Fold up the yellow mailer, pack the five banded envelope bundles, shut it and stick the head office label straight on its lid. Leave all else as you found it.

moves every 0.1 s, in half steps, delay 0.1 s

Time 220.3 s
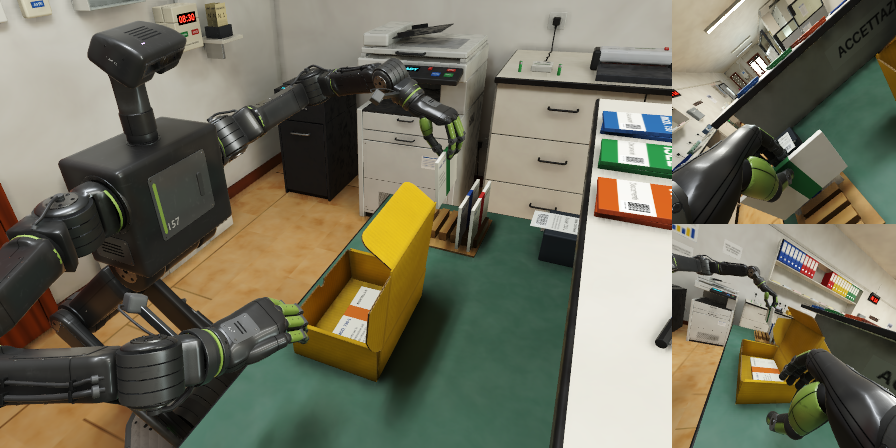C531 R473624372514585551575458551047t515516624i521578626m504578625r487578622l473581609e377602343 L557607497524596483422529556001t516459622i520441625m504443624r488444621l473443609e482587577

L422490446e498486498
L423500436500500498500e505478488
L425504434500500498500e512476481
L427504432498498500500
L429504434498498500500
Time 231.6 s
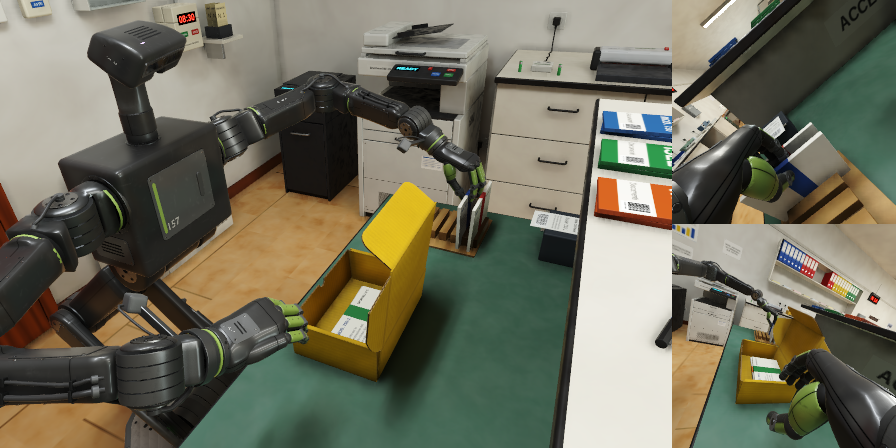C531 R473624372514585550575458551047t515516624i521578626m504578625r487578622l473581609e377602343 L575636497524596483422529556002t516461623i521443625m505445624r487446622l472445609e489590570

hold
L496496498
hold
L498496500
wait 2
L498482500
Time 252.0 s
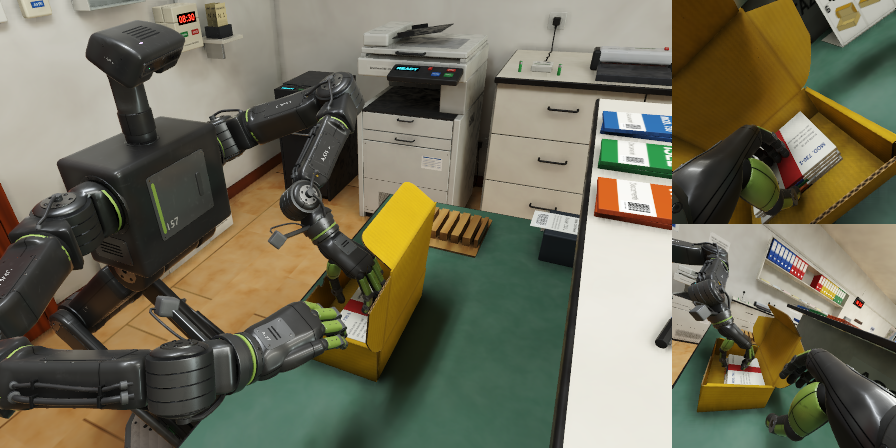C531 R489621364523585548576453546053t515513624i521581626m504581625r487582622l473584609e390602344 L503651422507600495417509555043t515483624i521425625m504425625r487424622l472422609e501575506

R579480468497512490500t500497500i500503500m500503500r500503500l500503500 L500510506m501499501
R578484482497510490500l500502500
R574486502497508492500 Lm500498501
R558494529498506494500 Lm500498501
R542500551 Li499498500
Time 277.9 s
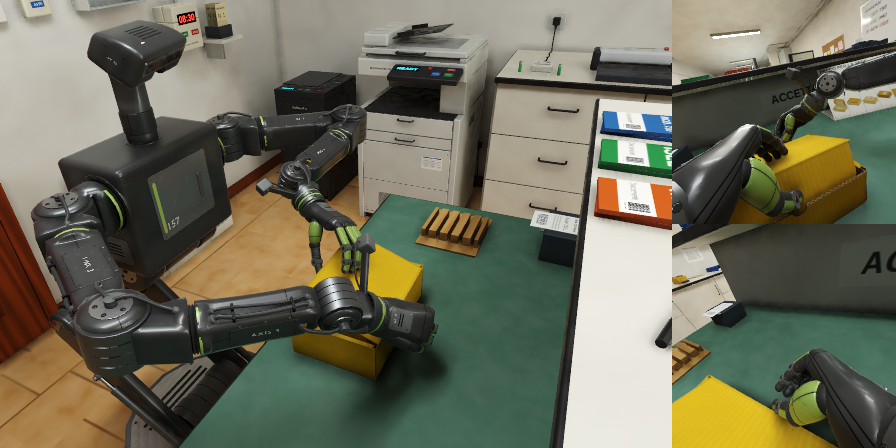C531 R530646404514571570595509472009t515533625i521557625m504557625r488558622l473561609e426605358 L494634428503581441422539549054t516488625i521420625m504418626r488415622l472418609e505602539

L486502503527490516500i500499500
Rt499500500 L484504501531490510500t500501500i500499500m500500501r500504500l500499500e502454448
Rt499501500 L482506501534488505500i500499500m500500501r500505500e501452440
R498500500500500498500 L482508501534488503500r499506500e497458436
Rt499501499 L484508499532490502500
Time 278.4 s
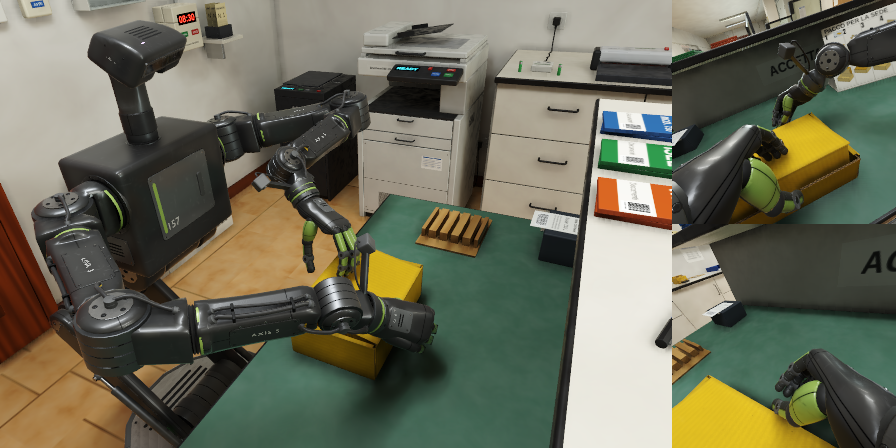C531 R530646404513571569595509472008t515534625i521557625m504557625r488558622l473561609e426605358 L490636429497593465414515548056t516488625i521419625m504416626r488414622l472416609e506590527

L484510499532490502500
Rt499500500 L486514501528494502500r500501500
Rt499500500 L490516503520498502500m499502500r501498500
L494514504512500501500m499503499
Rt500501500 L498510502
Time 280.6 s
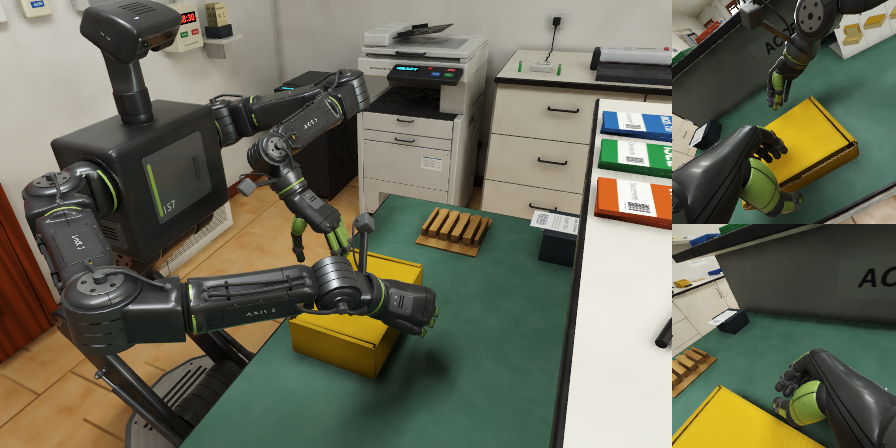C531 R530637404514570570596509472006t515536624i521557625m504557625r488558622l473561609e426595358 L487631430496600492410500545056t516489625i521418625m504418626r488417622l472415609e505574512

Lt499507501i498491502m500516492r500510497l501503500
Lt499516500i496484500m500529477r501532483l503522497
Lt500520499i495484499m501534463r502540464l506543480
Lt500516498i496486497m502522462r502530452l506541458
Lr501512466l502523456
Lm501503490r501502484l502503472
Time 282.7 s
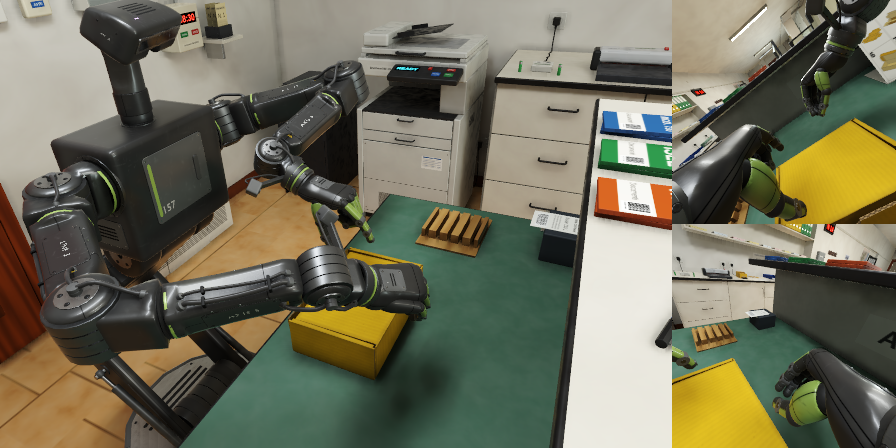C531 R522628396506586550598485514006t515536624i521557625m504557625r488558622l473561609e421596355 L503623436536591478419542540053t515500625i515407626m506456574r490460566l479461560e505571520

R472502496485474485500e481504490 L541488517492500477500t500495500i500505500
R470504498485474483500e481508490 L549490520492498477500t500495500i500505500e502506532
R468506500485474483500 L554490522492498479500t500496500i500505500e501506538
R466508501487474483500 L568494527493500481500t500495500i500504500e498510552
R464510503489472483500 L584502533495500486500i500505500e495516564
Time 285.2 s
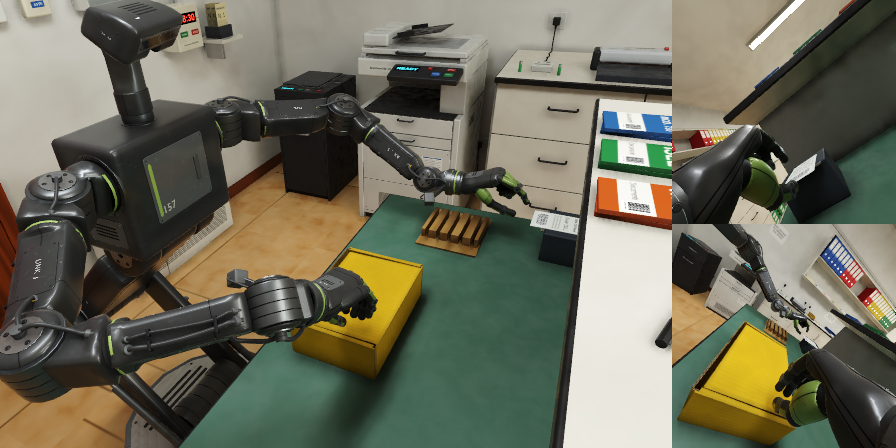C531 R500634394521594527556466575006t515536624i521557625m504557625r488558622l473561609e406605349 L602638486575555463451583525016t515475624i516432626m506457574r490460566l479461560e500600553

Lt500492498i500509498m500500499r500500499l500500499
Lt499503501i499496501m500500501r500500501l500500501
hold
hold
hold
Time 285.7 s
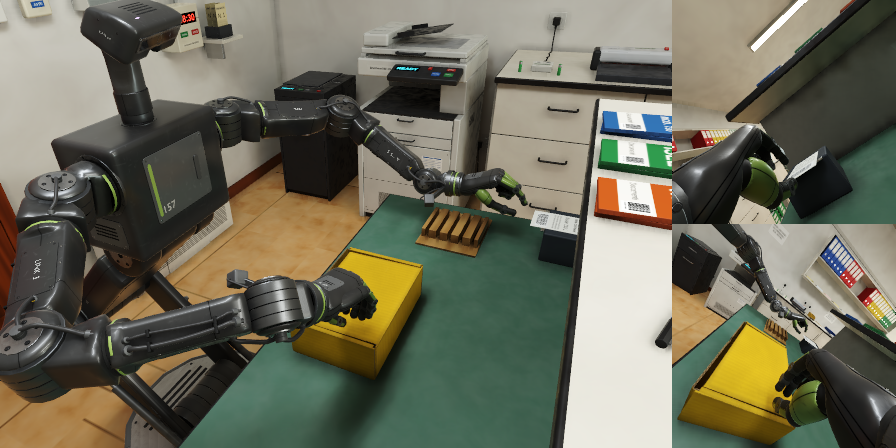C531 R500634393521594527556466575006t515536624i521557625m504557625r488558622l473561609e406605349 L602639487575555462451584524012t515472624i515434625m506457574r490460566l479461560e500601553

L498496500
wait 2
L500506498
L506516496t500498500i500501500
L517518491t500499500
L525512484t500499500
L527508482500502500500i500501500
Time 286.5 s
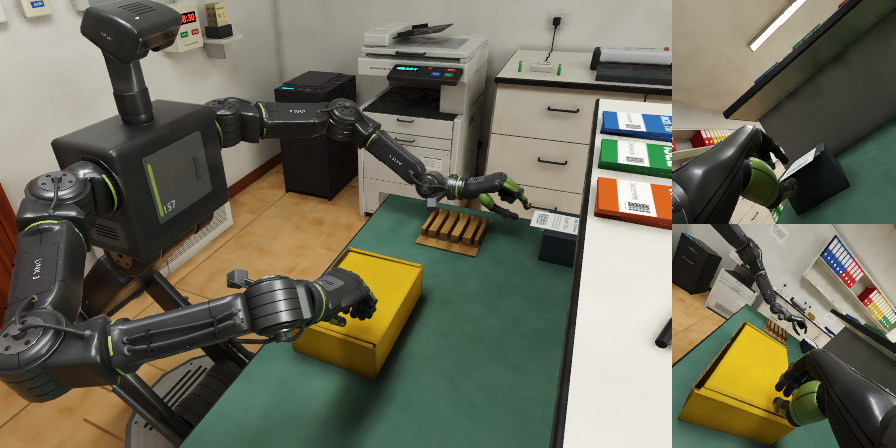C531 R500634394521594527556466575006t515536624i521557625m504557625r488558622l473561609e406605349 L604642486575555462451584524011t515472624i515434625m506457574r490460566l479461560e501603550

L525500482t500498500i500502500e507532462
L519498489t500497499i500503499r500500499l500500499e500542476
L508502499t500499500i500501500e493534489
Lt500498499i500503499
Lt501494499i501506499m500500498r500500499l501500499
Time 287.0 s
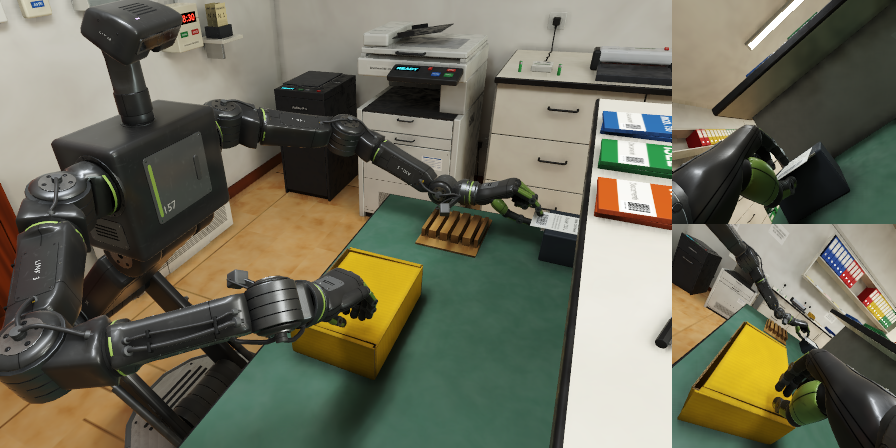C531 R500634393521594527556466575006t515536624i521557625m504557625r488558622l473561609e406605349 L611644483574555461451584525007t515469624i516437625m506457574r490460566l478461559e502611542

Lt500501500i499500500m500500499
Lt500498501i500502501m500500501r500500501l500500501
Lt500501500i500499500m500500501l500500501
Lt500501500i500500501
Lt500499500i500502500
Lt500501501i500500501
Lt500499500i500503499
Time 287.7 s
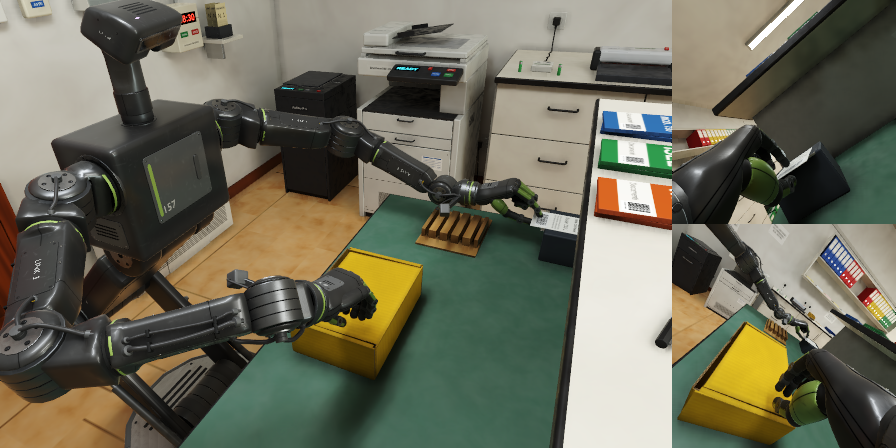C531 R500634393521594527556466575006t515536624i521557625m504557625r488558622l473561609e406605349 L611644483574555462451584525004t515468624i516440626m506457574r490460566l479461560e502612542

Li500501500
Lt500498500i500502500
Lt500497499i500503499r500500499
Lt500500501i500501500r499500500
Lt500499500i500502499
Lt500501501i500499501
Lt500495500i501504500
Lr501500500
Lt500494500i501505500
Lt500495500i500503500
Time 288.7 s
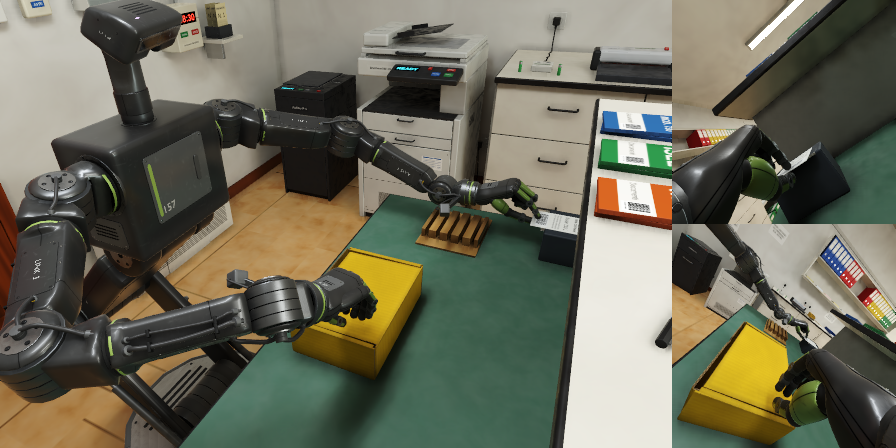C531 R500634393521594527556466575006t515536624i521557625m504557625r488558622l473561609e406605349 L611643483574555462451584525000t515463625i517445626m506457574r490460566l479461560e502612542

Lt500494500i499500500
Lt500495498i500505498
Lt501491496i502510496m500500497r500500497l500500498
Lt501489495i503514494l501500497
Li502512495m500500497r500500497
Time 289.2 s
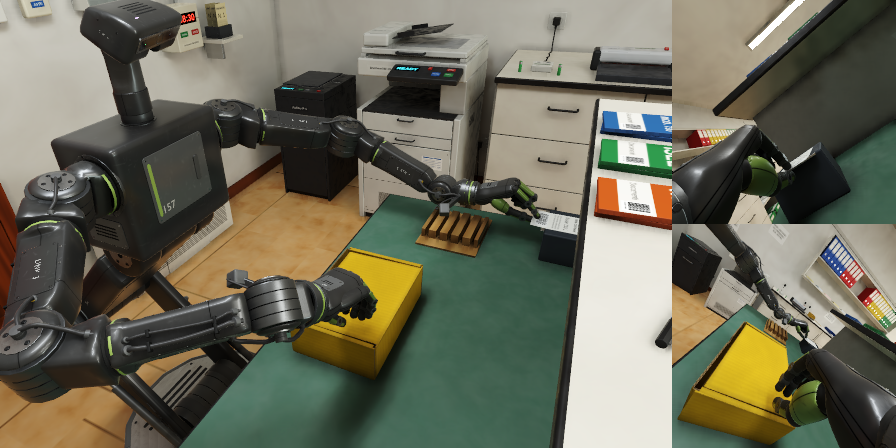C531 R500634393521594527556466575006t515536624i521557625m504557625r488558622l473561609e406605349 L611643483575554462451584525000t515461625i516446626m506457573r491460566l479461559e502611542

Lm500500497r500500497l501499497
L496494500i501511496m500500497
L496484500m500500497r500500497l500500498
L496472500498500498500i502512496m500500497r499500497l500500498
L494458502498500496500t501491497m500500497l500500498
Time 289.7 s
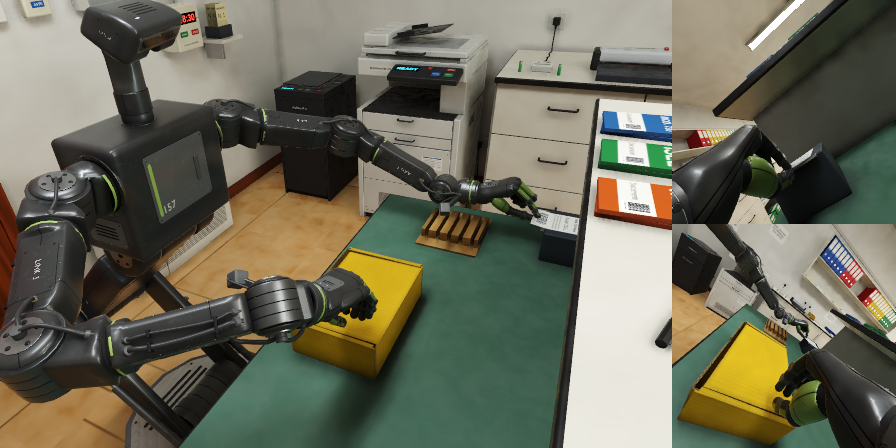C531 R500634393521594527556466575006t515536624i521557625m504557625r488558622l473561609e406605349 L611642483575554462452584525000t515459624i516447625m506457568r491460561l479460555e502611543

L492444501498500496500m500500497r500499497l500499498
R496498500 L490438501496500496500
L485440491496500494500i502510496m500499498l500499498
L470440470497500492500
L450444452495500492500m500499498r499499499l500499499e497482518
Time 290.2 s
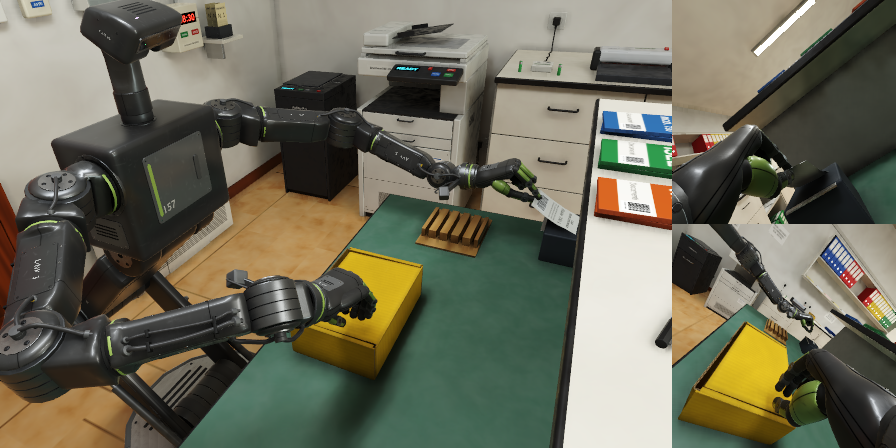C531 R500634393521594527556466575006t515536624i521557625m504557625r488558622l473561609e406605349 L609629482577550461455586523000t515459624i517449625m506456564r491459557l479459552e501607548

L430460446496500494500e499484516
L420478448498500496500e495490518
L413490451498500496500r500498499e495496514
L411496453e497498508
L409498453
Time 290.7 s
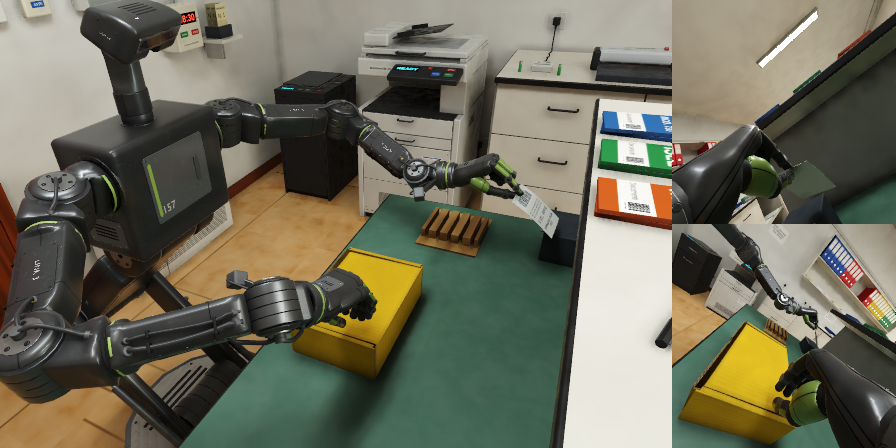C531 R500634393521594527556466575006t515536624i521557625m504557625r488558622l473561609e406605349 L591620468580545459460589520000t515459624i517449625m506455563r490458556l478458551e499604554

L411498453
L411498451498500498500
L411498451e508506479
L410498451
L409496453500500498500
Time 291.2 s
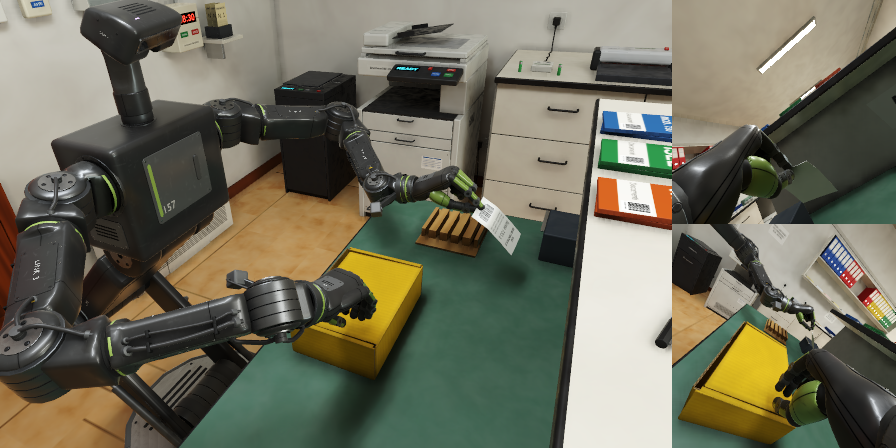C531 R500634393521594527556466575006t515536624i521557625m504557625r488558622l473561609e406605349 L566620455580544459461590519000t515459624i517449625m506455563r490457556l478458551e499605553

L409500453
L411498453e511516457
L411498453498500498500e512516449
L411496453e510520443
L411498455e507524436
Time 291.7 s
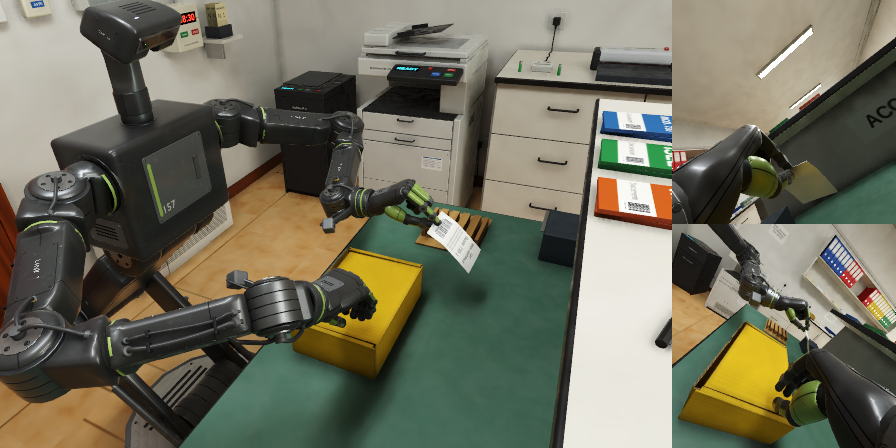C531 R500634393521594527556466575006t515536624i521557625m504557625r488558622l473561609e406605349 L542620442581543459462590519000t515459624i517449625m506455563r490457556l478458551e502609542

L409498455500500498500e505526432
L409498453e500528420
L411498453e496526417
L411498455498500498500e491526415
L417498457
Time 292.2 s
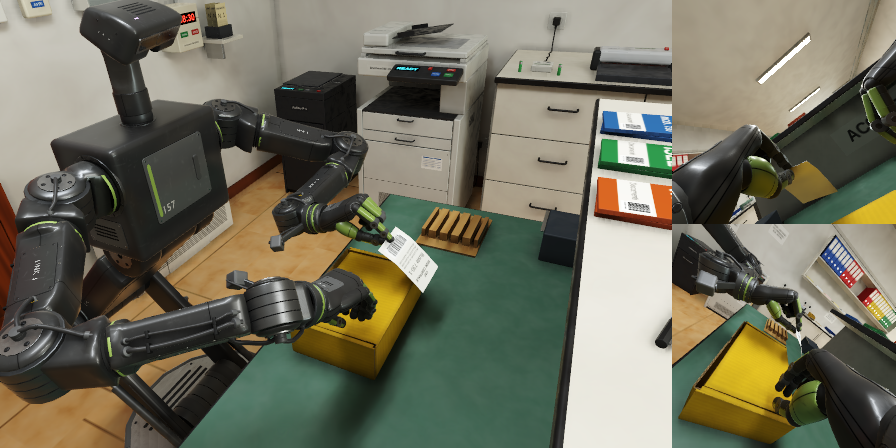C531 R500634393521594527556466575006t515536624i521557625m504557625r488558622l473561609e406605349 L518620428581542459463591519000t515459624i517449625m506455563r490457556l478458551e503616522

L432498467e479536436
L456498479e479536462
L479498492e487520483
hold
hold
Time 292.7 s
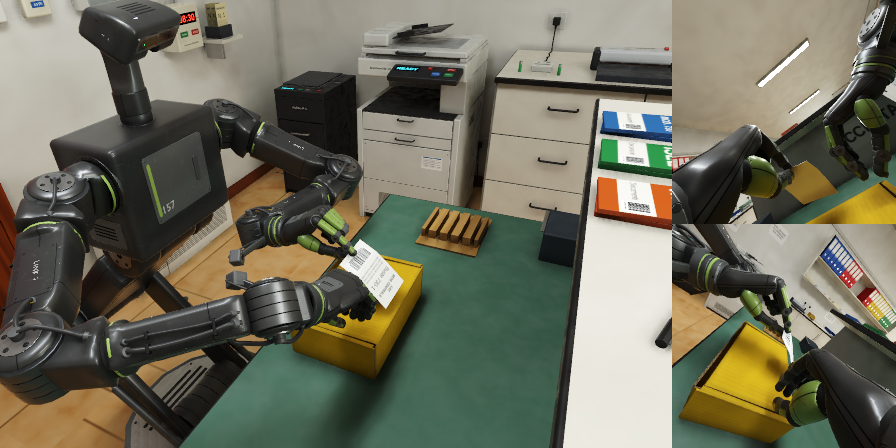C531 R500634393521594528556466575006t515536624i521557625m504557625r488558622l473561609e406605349 L502620420582541459463591518000t515459624i517449625m506455563r490457556l478458551e499624507

hold
hold
hold
L500498504
L502500504
hold
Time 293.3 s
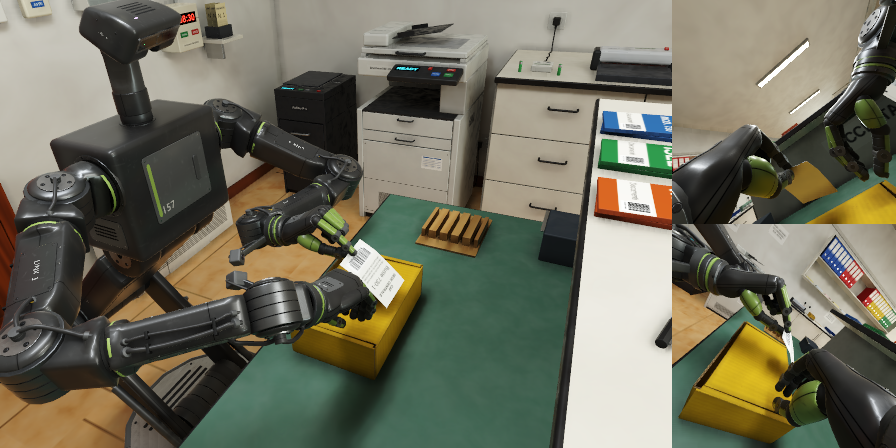C531 R500634393521594528556466575006t515536624i521557625m504557625r488558622l473561609e406605349 L503620420582541459463591518000t515459624i517449625m506455563r490457556l478458551e499624507

hold
L496504504496498502500
L492512505492496503500t502491497e484532499
L490522505490494505500e474550500
L487530507488494505500e468558502
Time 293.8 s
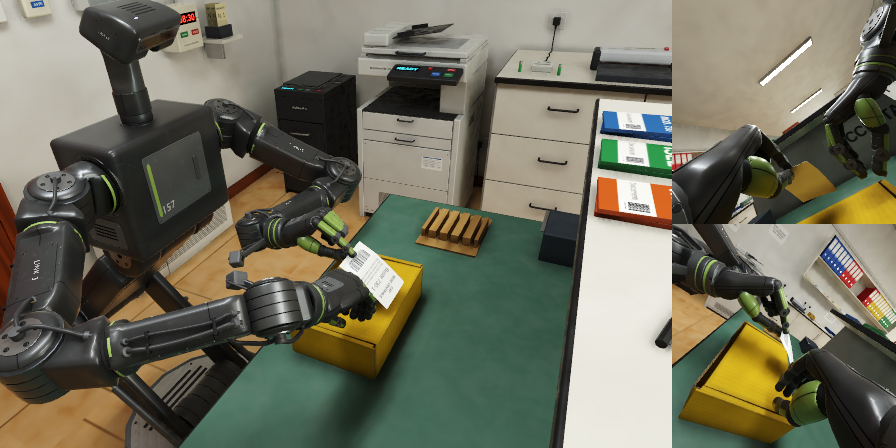C531 R500634393521594528556466575006t515536624i521557625m504557625r488558622l473561609e406605349 L502621420582541459462591515000t515459624i517449625m506455563r490457556l478458551e497628507

L485532509490494503500e465556505
L483532509492496499500e465552509
L483530509494498498500e467546513
R502498506 L483530511496500496500e467544517
R511494519500496502500 L485528511498500494500e471538518
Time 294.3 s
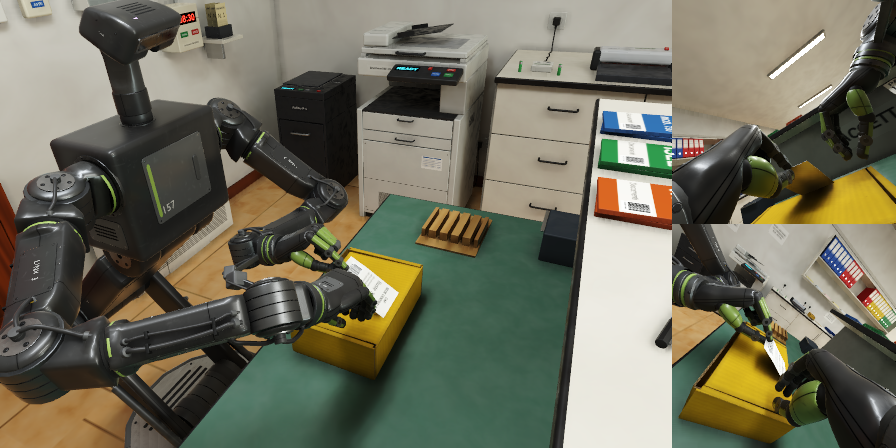C531 R500634393521594528556466575006t515536624i521557625m504557625r488558622l473561609e406605349 L498630422583539459460591505000t516459624i517449625m506455563r490457556l478458551e488642509

R519492536502490504500 L487526509498500494500e477526514
R534488557502484504500 L489520507496500496500e483518509
R543486571502480504500 L494514506e485516507
R542492573504480506500 L496506504
R537502565504482504500 L498498504500500498500
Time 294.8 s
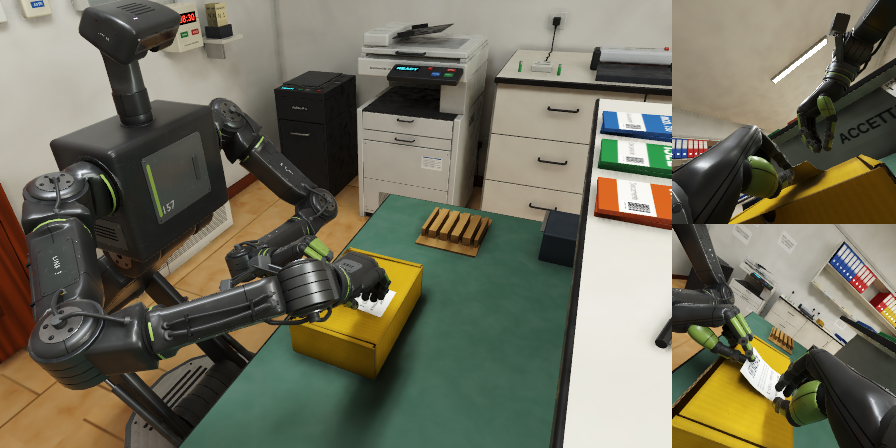C531 R507632405514594531549466580006t515536624i521557625m504557625r488558622l473561609e419605354 L495637423584535459463593503000t516459624i517449625m506455563r490457556l478458551e482650512

R519522540502490502500
R503536516 L498498502500500500500
R498534504
R498522502
R498514502
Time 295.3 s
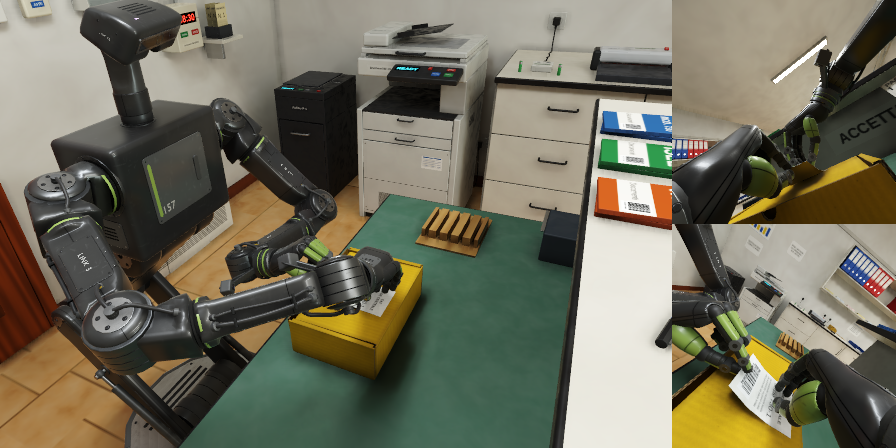C531 R512639414509594534543466584006t515536624i521557625m504557625r488558622l473561609e427608361 L495637424584534459464593503000t516459624i517449625m506455563r490457556l478458551e482650513

R498510502
hold
R500506504t500498501
hold
Rt500496501
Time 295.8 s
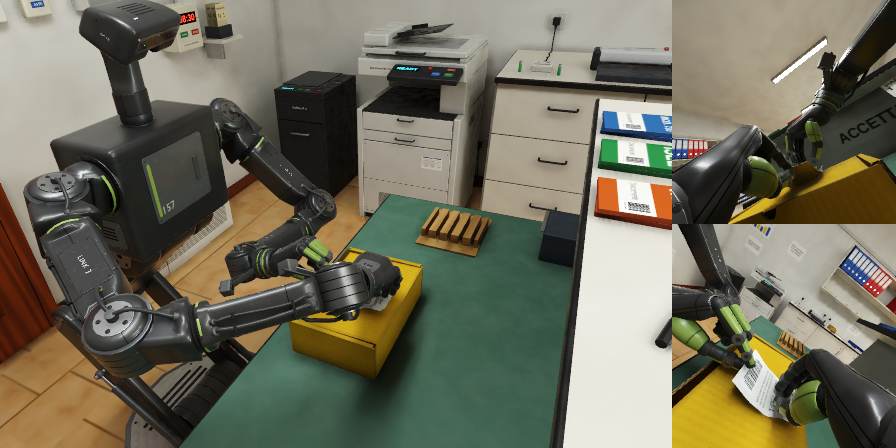C531 R512640414509594534543466584003t515539623i521557625m504557625r488558622l473561609e427610361 L495637424584534459464593503000t516459624i517449625m506455563r490457556l478458551e482650513

Lt502494498i501508497
Rt500495502 Lt500498499i500503499
L502496502t500501500i500499500
Rt499495502 L502494502t500503500i500497500
Rt499494501 L502492504t500501500i500499500
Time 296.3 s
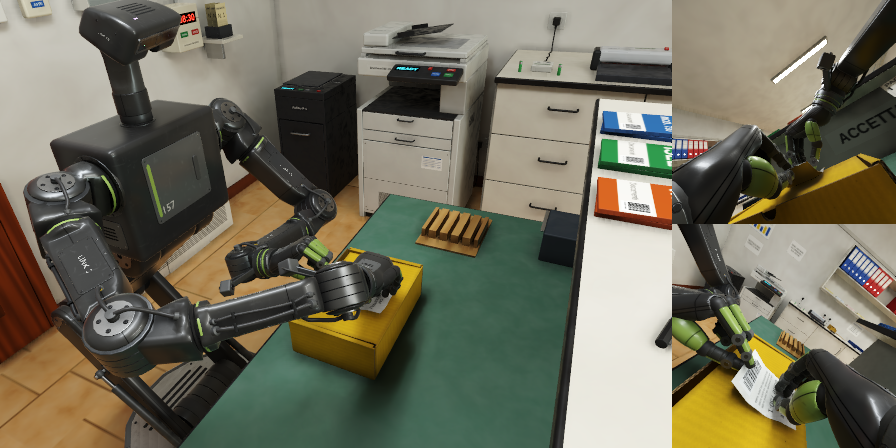C531 R512640414509594534543466584003t516538624i521557625m504557625r488558622l473561609e427609361 L495637424584534459464593504000t515460624i517448625m506455563r490457556l478458551e482650513

Rt499494501 L502492504t500502500i500497500
Rt499493501 L502492502500500502500t499505500i499493500m500500501r500501501l500500501
Rt499493502 L504492500507502511500t499508500i499491500m500501505r500502504
Rt499493502 L504492500515504519500t499508500m500501504l501502505
Rt499493502 L504492500518504525500t500508500i499495500m500501507r500501507l500501503
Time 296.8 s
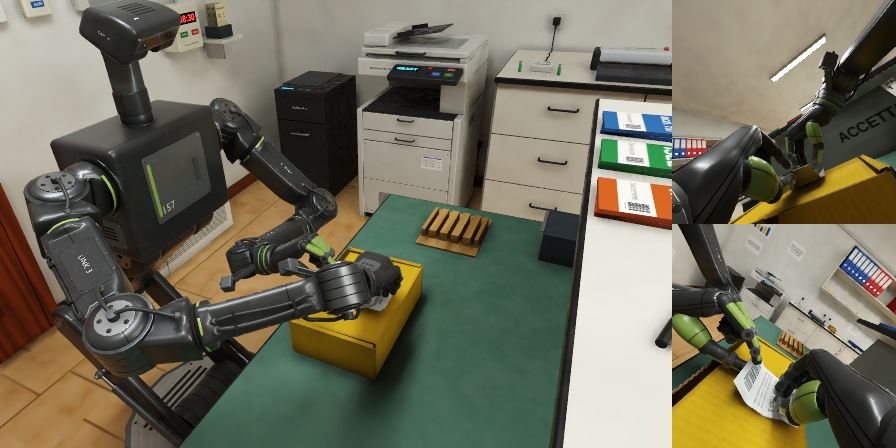C531 R512640414509594534543466584004t515538624i521557625m504557625r488558622l473561609e427609362 L496635424583538459460592506003t515467624i516441625m506456564r490458557l478458552e482649513

Rt499492502 L504492498518504527500t500507500i499497500m500500504r500501505l501502505
L504492496518506529500t500505500m500499504r500501504l500501504e511488489
Rt498492502 L504494498520506530500m500500502r500500502e511484487
L504496500520504528500m500500502r500500502l500500502
Rt498492502 L504498498520504528500t500499500m500500502
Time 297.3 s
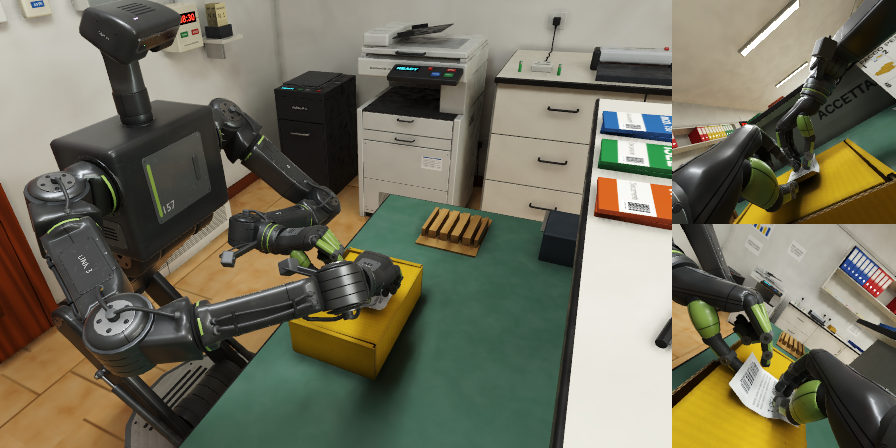C531 R512640414509594534543466584005t516537624i521557625m504557625r488558622l473561609e428609362 L497635423567565464439576523015t515476624i515436625m506456571r490460564l478461558e484647511

L502498498520504528500m500500502
Rt498491501 L500496500520504528500i500501500m500500502
L496498502518504527500t500495499i500505499m499500500r500500499l501500499
L490498505516502523500t500498500i500498500m500500501r500500501l501500500e504490476
L483498509511500517500
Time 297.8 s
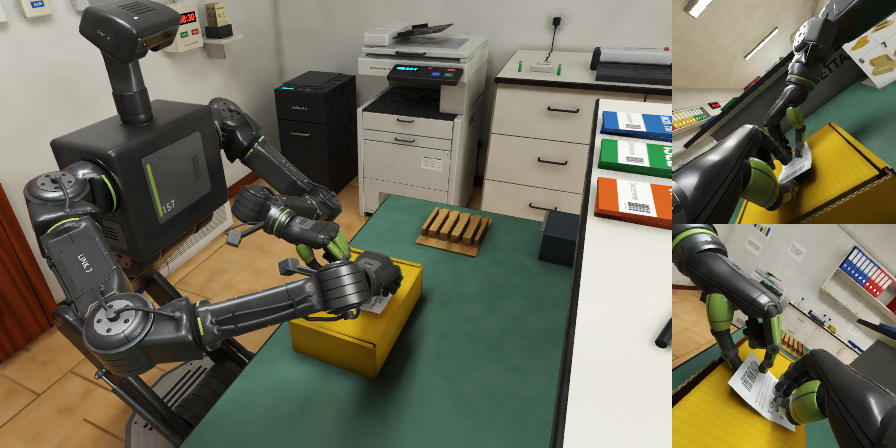C531 R512640414509594534543466584005t516537624i521557625m504557625r488558622l473561609e427609362 L497636423545586476423551538011t515473624i515437625m506456574r490460566l479461559e485645505

L481498513507502513500m500500501r500500501l500500501
Rt498491502 L484498525509508513500
R498506500 L489496537509514515500
L502492548509520515500t500495499i500505499m500500499r500500499l500500499
L512488555511528513500t500499500i499500500m500500499l501500500
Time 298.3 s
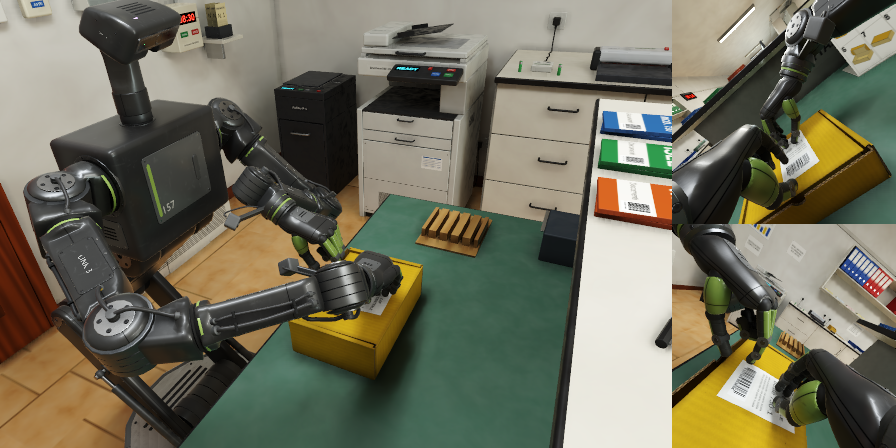C531 R512640414509594534543465584005t515537624i521557625m504557625r488558622l473561609e427609362 L492636428531593482419536547012t515473624i516434625m506456574r490460566l479461560e485644505

L516486557511530513500t500495499i500504499l500500499
L520488554511530513500t500502501i500498501m500500501l500500501
Rt498491502 L529492542511530513500t500498500i500503500m500501500l499500500
Rt498490503 L540494527513530513500t500494498i501507498m500500497r500500497l500500498
L551496514515528513500t500501500i500499500m500500501r500500501l501500500
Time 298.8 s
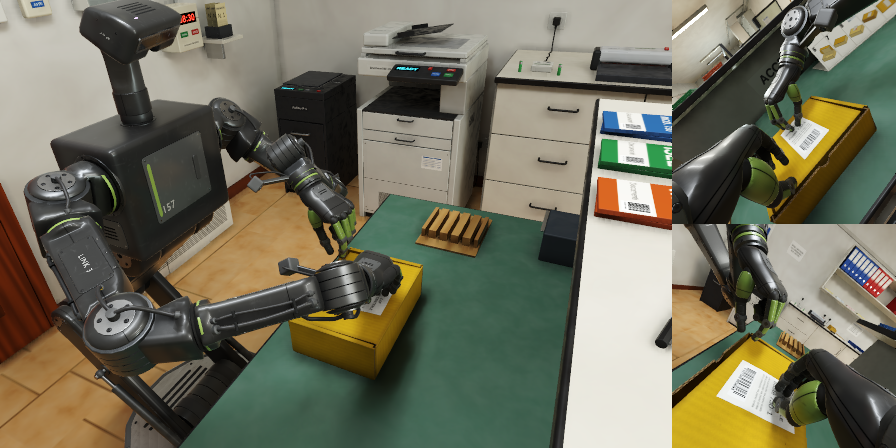C531 R512640414509594534543466584006t515536624i521557625m504557625r488558622l473561609e427609362 L496634443515598486432520571009t515470624i515436625m506457574r490460566l479461559e489642522

L558500506517526513500m500500501r500500501l501500501
L556510500517524511500m500500502
L548518500513522509500
L528526500508514507500
Rt497490501 L508530501
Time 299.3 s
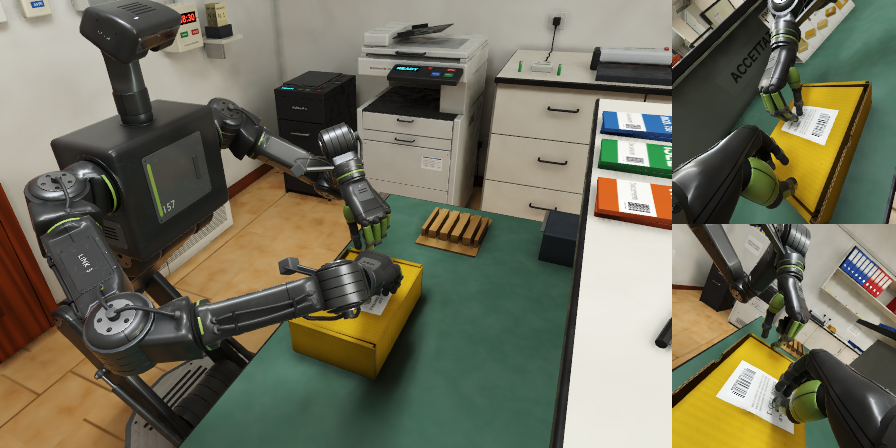C531 R512640414509594534543465584005t515536625i521557625m504557625r488558622l473561609e427609361 L511636445501600499451502587010t515471624i516435625m506457574r490460566l479461560e494635526

L498526502
L498518502
L498508500
hold
Li499499500
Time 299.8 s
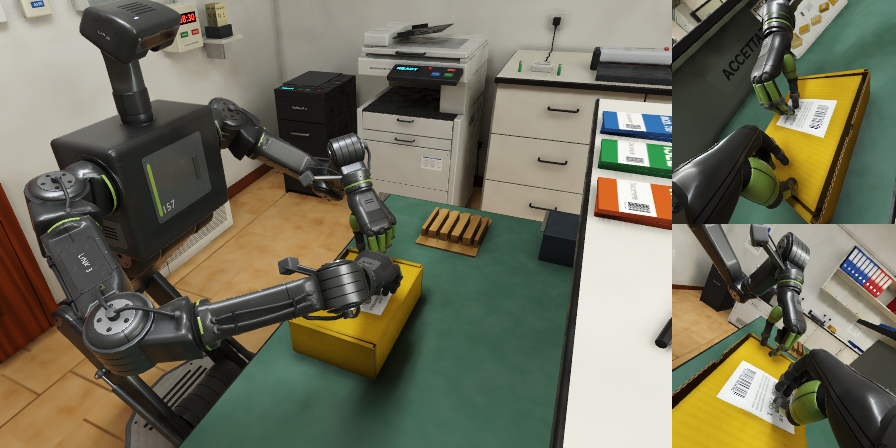C531 R512640415509594534543466584006t515536624i521557625m504557625r488558622l473561609e427609362 L512641445500600499453501588010t515471624i516436625m506457574r490460566l479461560e492637528

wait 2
R492508503500498500500 Li499498501
R483506509500496500500
R473506514500494500500
R464506519500494502500t503491502e481498486 L498506502i499497501
R460508521t505492502
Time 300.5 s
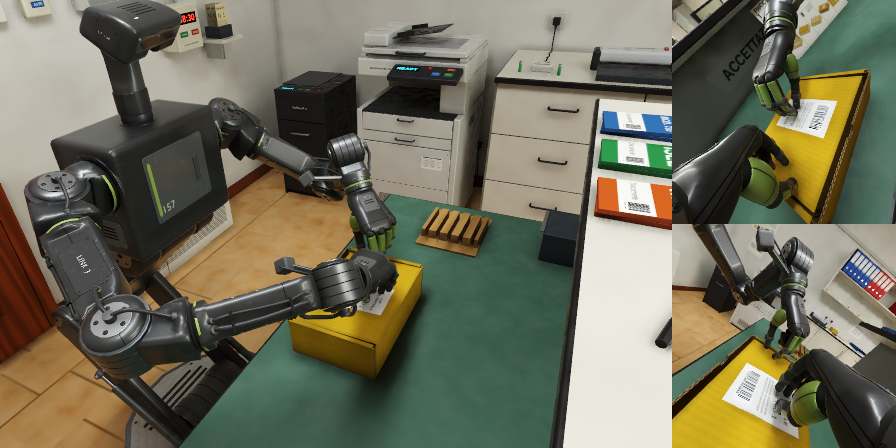C531 R509640416509594534540465585007t509535624i521557625m504557625r488558622l473561609e426610361 L512641445500600499453501588009t515471624i515437625m506457574r490460566l479461560e492637528

R458508521t507493502 Li499496501
R456510519t507494502
R457510515t507494502 Li499496501
R464508495t507495501
R478506474 Li499495501
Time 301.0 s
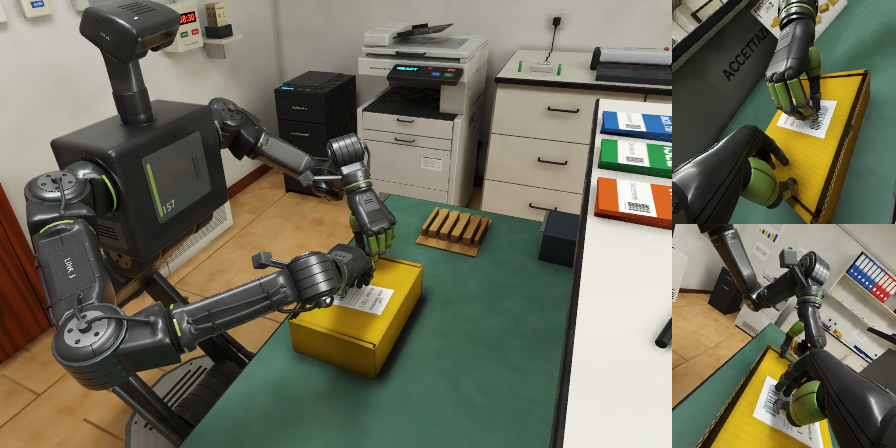C531 R499640421508594534539466585007t513535625i521557625m504557625r488558622l473561609e419610356 L512641445500600499453501588009t515471624i515437625m506457574r490460566l479461560e492637528

R502506468
R526504470
R540502475t497495502 Li499495501
R546502475t495495502
R548504476t493496501e538494523
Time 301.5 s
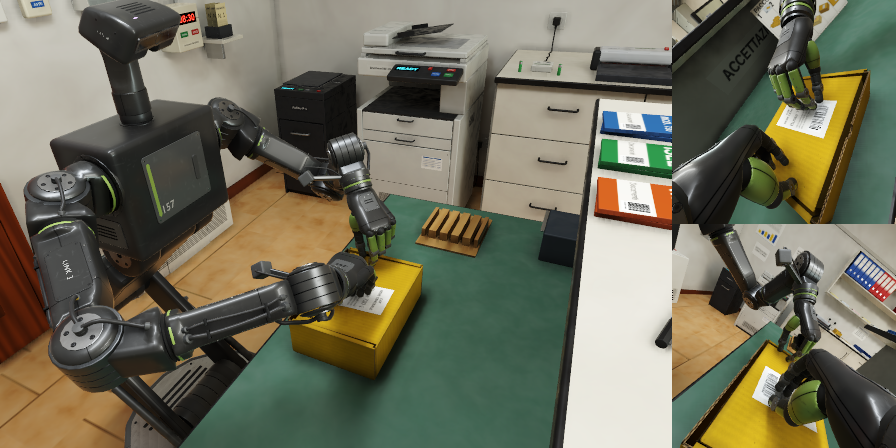C531 R502640414508594534540465585007t522535624i521557625m504557625r488558622l473561609e420610357 L512641445500600499453501588010t515471624i515436625m506457574r490460566l479461560e492637528

R548504476t492495501e536488523 Li499495501
R546504481t492495501
R545504489t493495501
R537506511t493494501 Li499495501
R526506532
